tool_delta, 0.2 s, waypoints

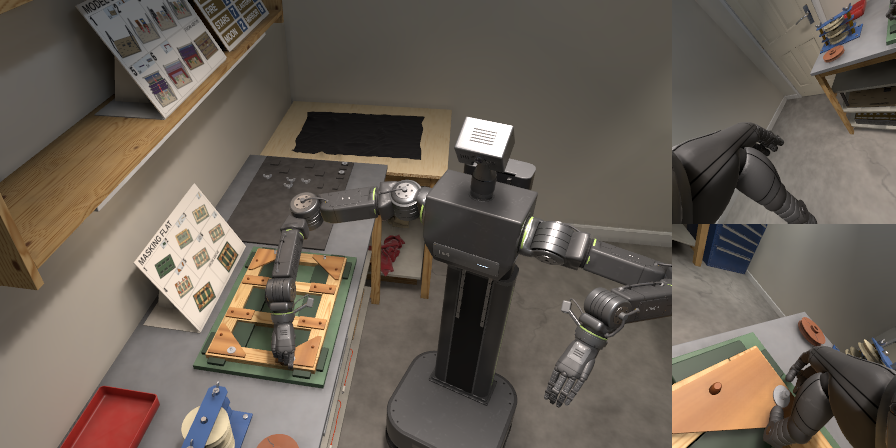R -164 1201 976, 0 100 1, 6 1 -100, 21, tips 14 16 91, 14 63 92, 5 37 60, -8 34 53, -18 34 47. L 467 1017 746, 0 100 0, 72 0 69, 81, tips 13 10 103, 18 -89 104, 3 -90 105, -11 -90 102, -24 -88 86. Base. Camera 1243, -2 60 80, 100 3 0

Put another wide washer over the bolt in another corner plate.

R500500485500500500501t500500500i500501500m500500502r500500502l501499502 L500500500 B500500500
